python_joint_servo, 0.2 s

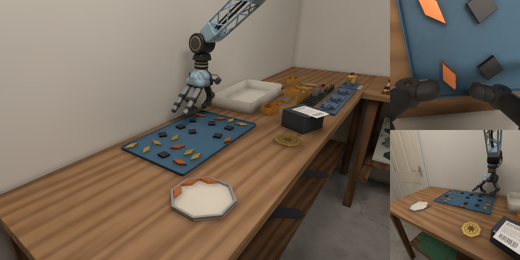R joints 31 68 8 61 -4 52 -89, 838 -377 42, 3 7 -100, 44 89 8, 35, tips 0 -30 158, 30 122 159, 0 28 160, -30 125 157. Torso joints 577. Camera 515 715 445, 28 -87 -41, -96 -30 -2
arm.servo_j([0.548, 1.179, 0.148, 1.064, -0.075, 0.912, -1.557])
arm.gripper.move(0.035)
arm.move_thumb(0.000, -0.030, 0.158)
arm.move_index(0.030, 0.122, 0.159)
arm.move_middle(0.000, 0.028, 0.160)
arm.move_ring(-0.030, 0.125, 0.157)
torso.move(0.577)

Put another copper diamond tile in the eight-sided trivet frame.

arm.servo_j([0.552, 1.185, 0.149, 1.058, -0.080, 0.909, -1.573])
arm.move_thumb(0.000, -0.031, 0.158)
arm.move_index(0.030, 0.126, 0.156)
